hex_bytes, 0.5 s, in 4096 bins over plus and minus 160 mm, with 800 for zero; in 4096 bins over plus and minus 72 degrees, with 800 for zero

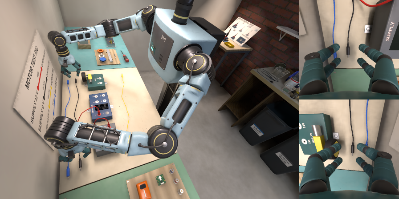R -386 612 696, 14 99 0, -93 13 -35, 32, tips 19 -24 131, 19 24 131, -19 24 131, -19 -24 131. L -198 624 207, -2 100 5, 93 0 36, 40, tips 18 28 131, 19 -28 131, -19 -28 131, -19 28 131. Base. Camera 703, 14 74 66, 98 -18 0

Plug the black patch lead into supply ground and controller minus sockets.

7F880D87B80C7FB803B7680080080080080080080080080080080080080F8018907EF7F67FEA43800800800800800800800800800800800800800800800
